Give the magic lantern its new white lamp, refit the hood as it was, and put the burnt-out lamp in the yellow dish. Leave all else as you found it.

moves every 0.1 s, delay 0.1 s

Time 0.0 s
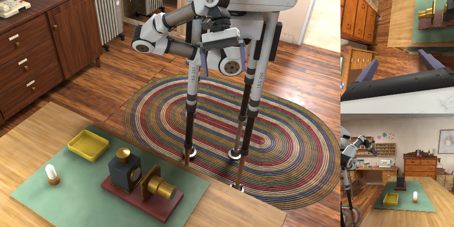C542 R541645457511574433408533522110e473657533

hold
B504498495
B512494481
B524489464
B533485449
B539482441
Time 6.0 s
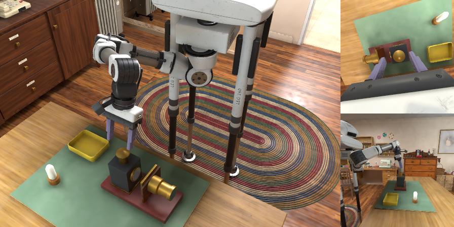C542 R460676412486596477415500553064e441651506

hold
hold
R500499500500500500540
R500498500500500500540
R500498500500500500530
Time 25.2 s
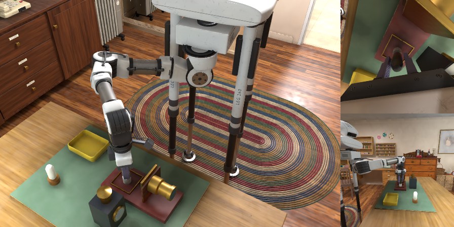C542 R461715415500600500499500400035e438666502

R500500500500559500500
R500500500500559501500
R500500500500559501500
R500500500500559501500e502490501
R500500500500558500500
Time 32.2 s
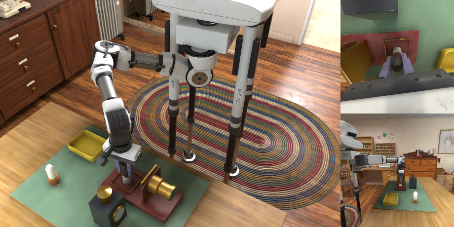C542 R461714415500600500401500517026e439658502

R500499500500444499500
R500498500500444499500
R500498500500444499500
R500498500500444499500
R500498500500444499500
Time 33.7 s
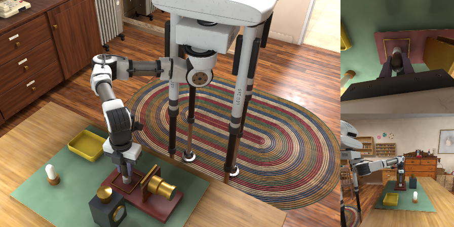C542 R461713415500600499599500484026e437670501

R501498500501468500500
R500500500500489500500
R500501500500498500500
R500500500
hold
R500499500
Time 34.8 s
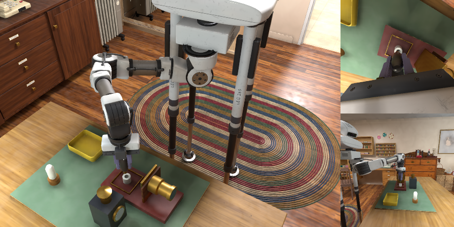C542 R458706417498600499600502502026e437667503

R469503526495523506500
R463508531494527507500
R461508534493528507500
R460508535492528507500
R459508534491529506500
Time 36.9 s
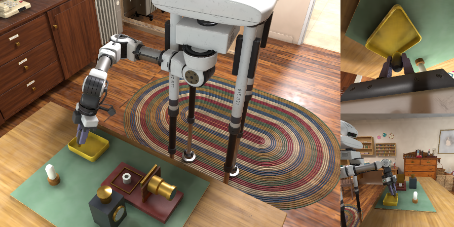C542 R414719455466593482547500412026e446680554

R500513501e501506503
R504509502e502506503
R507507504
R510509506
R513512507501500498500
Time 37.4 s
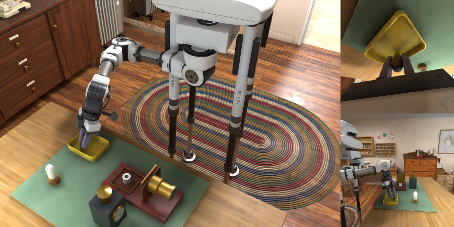C542 R415724456465592482547500412026e446682555

R512512506
R510512505
R507511504
R505509503
hold
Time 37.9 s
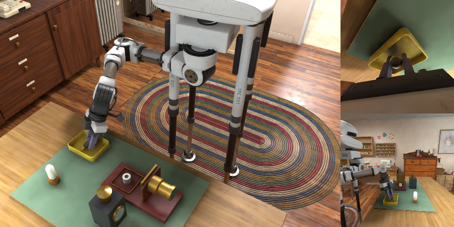C542 R421729458465592482547500412026e448685559

hold
R501503500
hold
R500502500501500499518
R500500500
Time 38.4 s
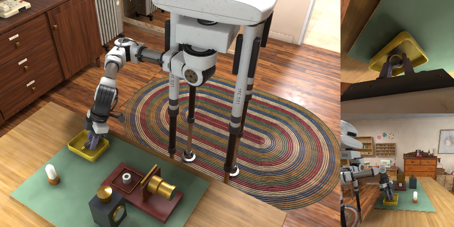C542 R421730459466592482547500412026e448685559

R500498500
R500498500
hold
hold
hold
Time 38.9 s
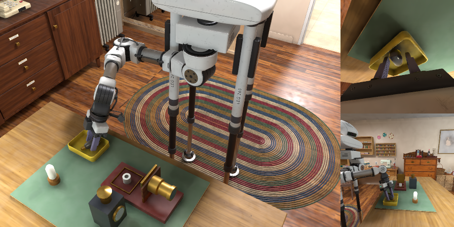C542 R421729459467593483547500412044e448684558

hold
hold
R500494500
R500486500500500499500
R500475499501499498500
R498467497502498498503
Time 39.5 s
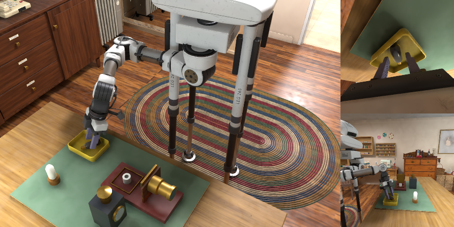C542 R421723459468593483547500412044e448681558

R492465488504497496500
R485469477505496494504e484482465
R479479467505494493500e482486455
R476488461506494492500e483487449
R474491459506494492500e485488443
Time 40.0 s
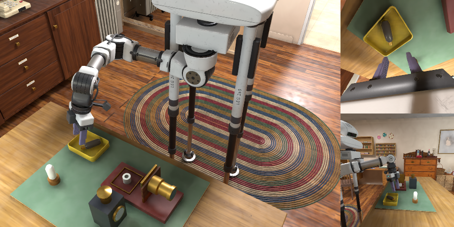C542 R414710447479597488554502416048e442673544

R474492458506494492503e489491441
R473493458505494492500
R474494459505494493500
R478495465504494494500
R482497472503495495500
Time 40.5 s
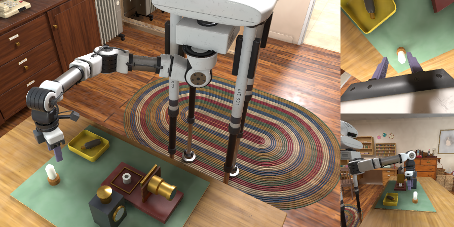C542 R400705423497600498564500424051e437666506

R487503483502498497500
R493508492501499499500
R497508498
hold
hold
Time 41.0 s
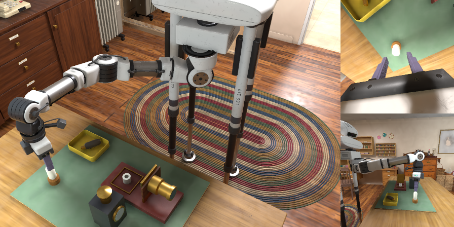C542 R396707419500600500566500425051e438667497

hold
R500504500
R500509501500500500494
R500517502
R500523502500500500489
R500526502
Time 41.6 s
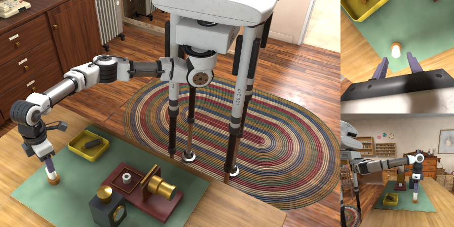C542 R396713419500600500566500425051e437670498

R500525502500500500487
R501519502
R501512501
R500507500
R500504500500500500482
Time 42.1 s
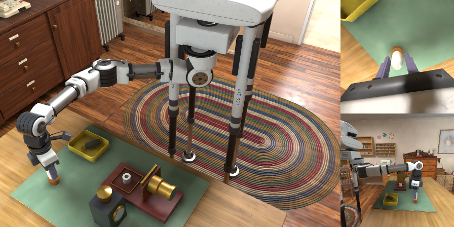C542 R396723420500600500567500425038e437675500

R500502500
hold
hold
R500494500500500500493
R500486500500499500504
R501474500500497501500
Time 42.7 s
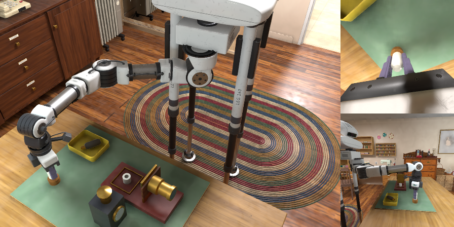C542 R396722420500600500567500425026e437674500

R505466499499494502500
R518467497496490504500
R531475496493487507500
R541484495492484511500
R548490494492482512500e499501530
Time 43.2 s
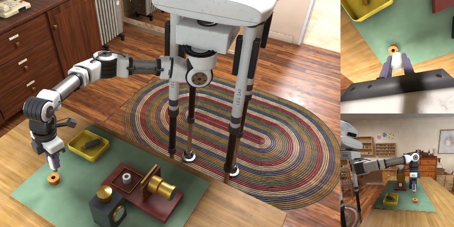C542 R406707418491599492578502438026e437667510

R551493494494481510500e499503519
R552495494498481507500
R554498495503481503500
R555500496507480499500
R556501498510480495500
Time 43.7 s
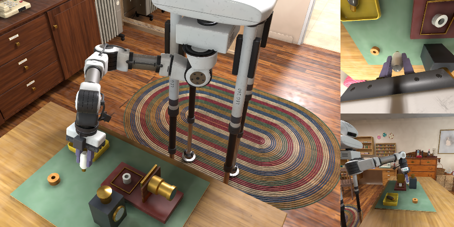C542 R434704415482597483594512469026e437666513

R555502499512481492500
R549504499512482490500
R540506499510485491500
R525510499507489494500
R511512499503493497500
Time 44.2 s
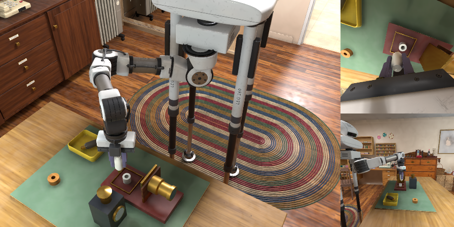C542 R460706415498600498600502502026e438666501

R503508500
R501503500500499500500
R500500500
hold
hold
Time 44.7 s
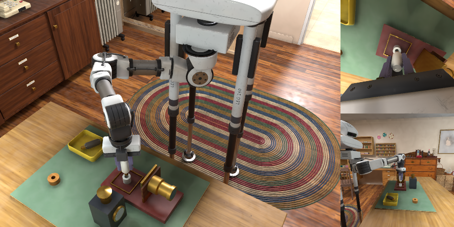C542 R461709415500600500600500507026e437667500

R499503501
R499506501
R500508500
R500508500
R500507500
R500505500
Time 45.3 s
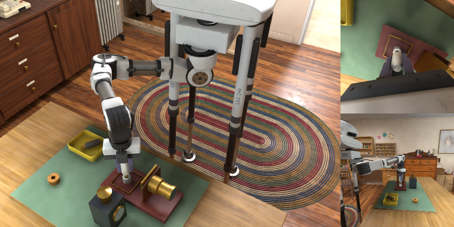C542 R461712415500600500600500507026e437669501

R500504500
R500503500500504500500
R500502500500525500500
R500501500500546500500
R500501500500556500500
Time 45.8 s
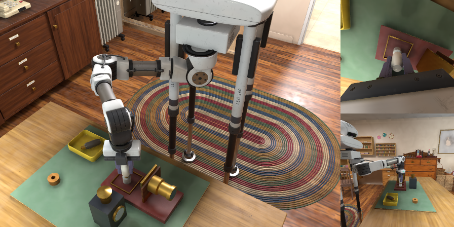C542 R461714415500600500600500491026e437669501

R500501500500558500500
R500501500500559501500
R500501500500559501500
R500501500500559501500
R500501500500558501500
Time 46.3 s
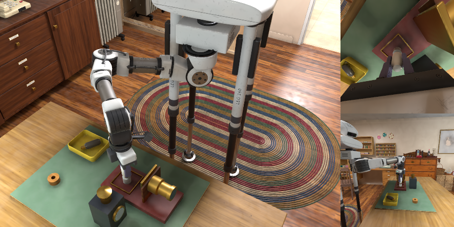C542 R461714415500600500529500404026e438663502

R500501500501558501500
R499501500501559501500
R499501500501559501500
R499501500501559501500
R500501500501558501500
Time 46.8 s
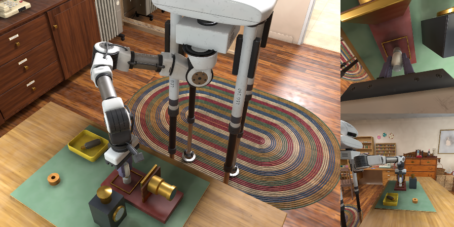C542 R461714415500600499428500431026e440656503

R500501501501558501500
R499501501501559501500
R499501501501559500500e502497498
R499501500501559500500e499504498
R500501500501558500500
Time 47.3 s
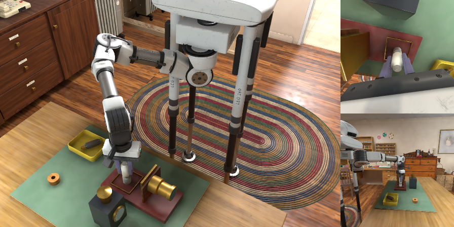C542 R461714415500600499406501533026e441652504

R500501500501558500500e499503499
R500501501501559500500
R499501501501559500500e500501498
R500501501501559500500e499504498
R499501501501558500500
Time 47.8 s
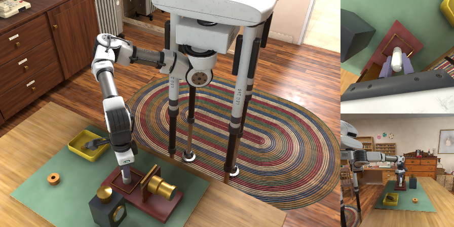C542 R461714415500600499487501599026e441652504

R500501501501558500500e501498498
R500501501501559500500e499504498
R499501501501555500500
R499501501501534500500
R499501501501512500500
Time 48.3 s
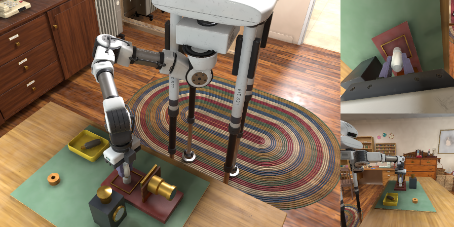C542 R461714415500600499578501563026e442650503

hold
hold
R500500500500500500500
hold
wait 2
R499501500500498500510
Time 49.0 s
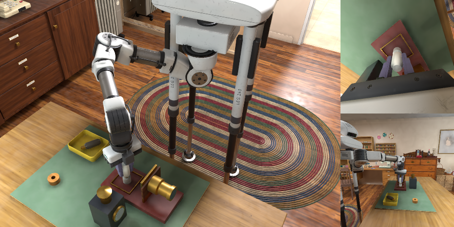C542 R461714415500600499581501559026e442649503

R499501501501493500509
R500501500501474499500
R500501500500453499500
R500500499500444500500
R501500500500442500500
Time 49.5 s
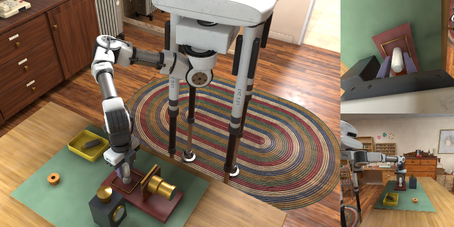C542 R461715415500600500544500590035e440654503

R501500500500442499500
R500500500500442499500
R500500499500442500500
R500500500500442500500
R500500500500442500500e497515498
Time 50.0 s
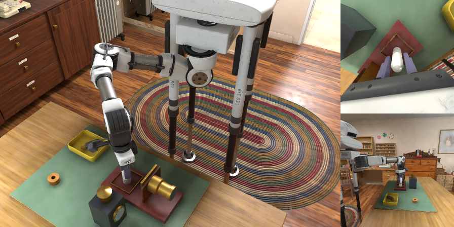C542 R461714415500600500441500581035e438661502

R500500500500443499500
R501500500500443499500
R500500500500442500500
R500500500500442500500
R500500500500442499500
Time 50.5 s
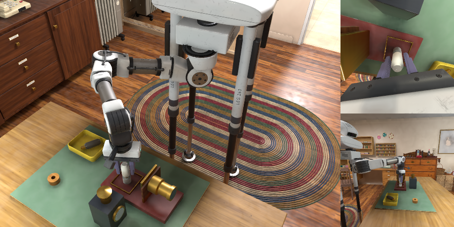C542 R461714415500600500401500485035e437667501

R500500500500442499500
R500500500500442499500
R500500500500442500500e500502499
R500500500500443500500e501493500
R500500500500443499500
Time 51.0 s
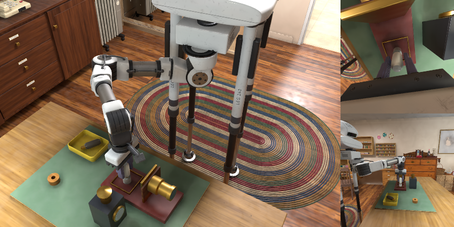C542 R461714415500600500467500406035e437669501

R500500500500442499500
R500501500500442499500
R500500500500442500500e500500500
R500500500500442500500e501490502
R500500500500442500500
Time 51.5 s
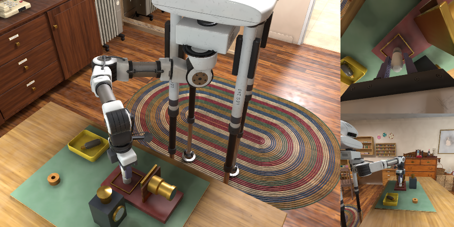C542 R461714415500600500568500427035e437669501

R500500500500443499500
R500500500500446499487
R500500500500465500500
R500500500500489500500
R500500500500521500500
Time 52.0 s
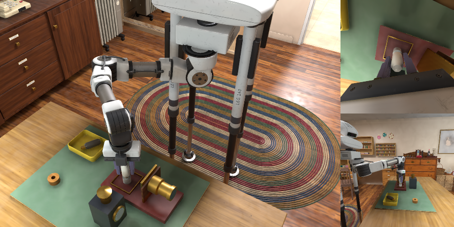C542 R461714415500600500600500503026e437671501

R500501500500547501500
R500501500500557501494
R500501500500559500500
R500501500500559501500
R500501500501559501500
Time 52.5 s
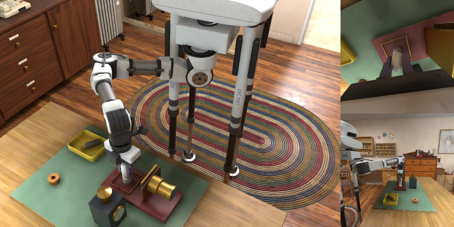C542 R461715415500600500565500424026e437667502

R500501500501559501500
R500501500500559501500
R500501500501559501500
R500501500501559501500
R500501500501559501500
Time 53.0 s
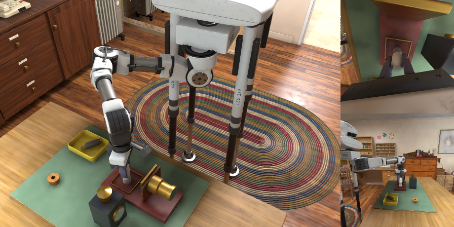C542 R461715415500600500471500404026e438662502

R500501500501559501500
R500501500501560501500
R500501500501560500500
R500501500501559500500
R500501500501559501500
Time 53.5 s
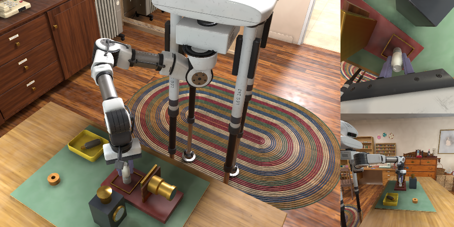C542 R461715415500600499400500495026e441652503

R500501500501559501500e500499499
R500501500501559500500
R500501500501559500500e500500499
R500501500501559500500e499504499
R500501500501559500500
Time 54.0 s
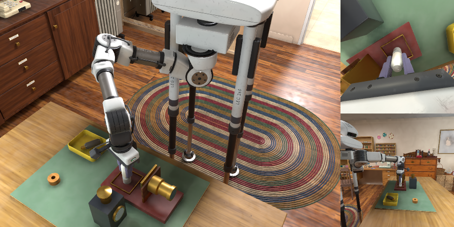C542 R461715415500600499451501587026e441652503

R500501500501559500500e499503499
R500501500501559500500e499503499
R500501500501560500500
R500501501501560500500
R500501501501555500500e505487499
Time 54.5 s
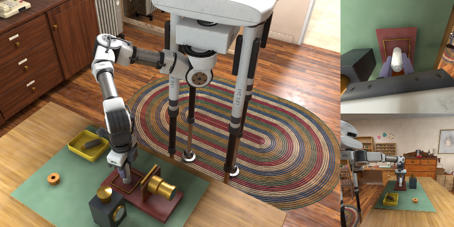C542 R461715415500600499556501583026e442648503

R500501501501534500500
R500501501501512500500
hold
hold
R500501501501498500510
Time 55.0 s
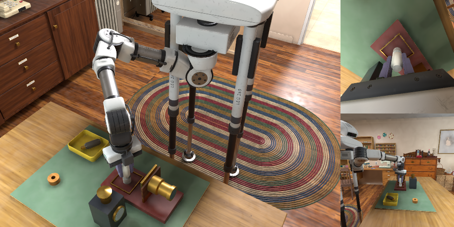C542 R461715415500600499585501553026e443646503

R500500501501493500509
R500500501501474500500
R500500501501453500500
R500500500501443499500
R500500499501441499500
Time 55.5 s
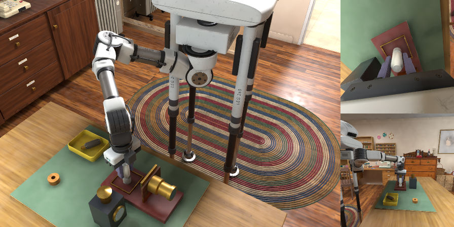C542 R461715415500600500551500586035e441651503

R500500500500441500500
R500500500500441500500
R500500500500442500500
R500500500500442499500
R500500500500441499500
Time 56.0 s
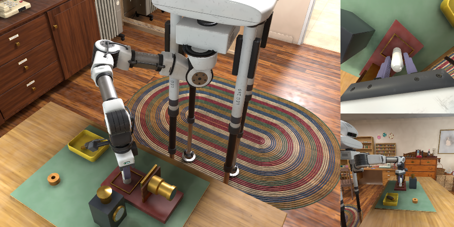C542 R461715415500600500456500590035e439657503

R500500500500441500500
R500500500500442500500e497515498
R500501500500442499500
R500500499500441499500
R500500499500441500500
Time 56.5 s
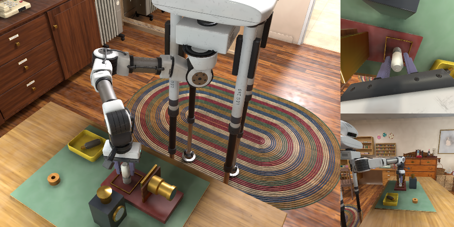C542 R461715415500600500400500490035e438666502

R500500500500442500500
R500500500500442499500
R500500500500442499500
R500500500500442499500
R500500500500441500500
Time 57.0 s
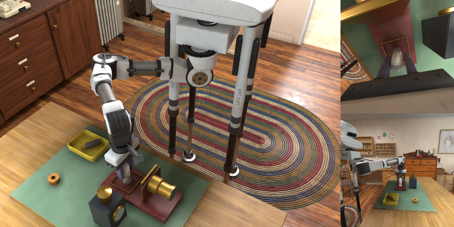C542 R461715415500600500463500407035e437670501

R500500500500441500500e500497502
R500500500500442499500e501492501
R500500500500442499500
R500500500500442500500
R500500500500441500500
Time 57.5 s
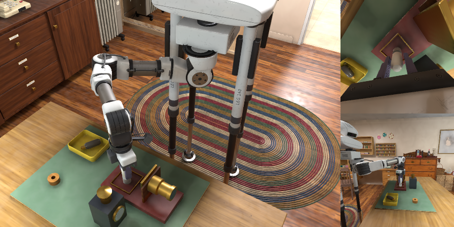C542 R461715415500600500566500425035e437670501

R500500500500441500500
R500500500500446500487
R500500500500465500500
R500500500500489500500
R500501500500521500500
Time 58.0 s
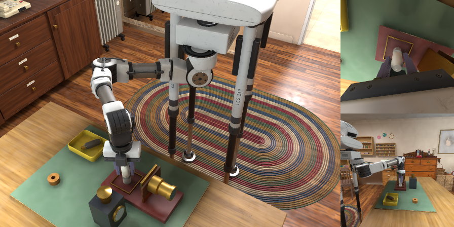C542 R461715415500600500600500500035e437673501

R500501500500546500500
R500501500500557500500
R500501500500559500500
R500501500500559500494
R500501500500559500500
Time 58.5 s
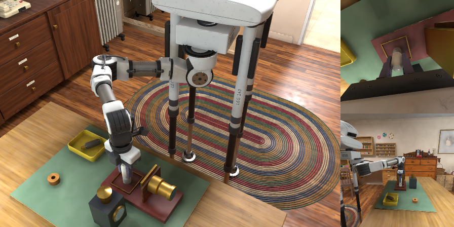C542 R461715415500600500564500423026e437669501

R500501500500559500500
R500501500500560501500e501494500
R500501500501560501500
R500501500500559500500
R500501500500559501500
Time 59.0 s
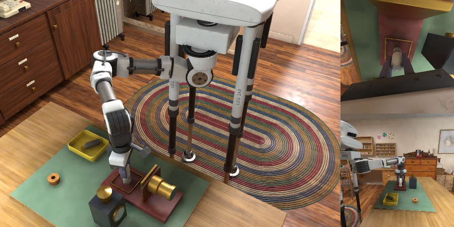C542 R461715415500600500459500409026e438665502

R500501500501559501500
R500501500501559500500
R500501500501559501500
R500501500501559501500
R500501500501559500500
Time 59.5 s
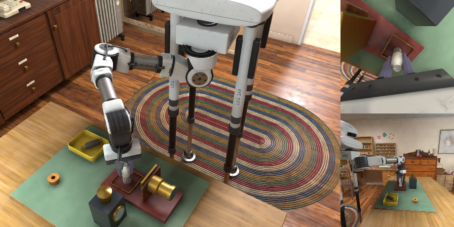C542 R461715415500600500400500496026e439657503

R500501500501559501500
R500501500501559501500
R499501500501559500500e504487499
R499501500501560501500e500500498
R499501500501560501500e499503499
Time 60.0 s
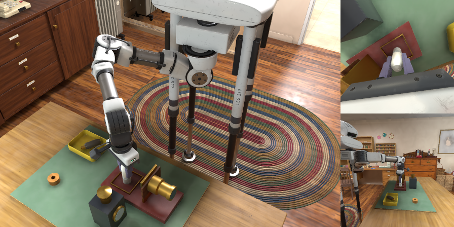C542 R461715415500600499452501588026e441652503

R499501500501559500500e501498499
R499501500501559501500e500501499
R499501500501559501500
R499501501501559500500e503491500
R499501501501555500500
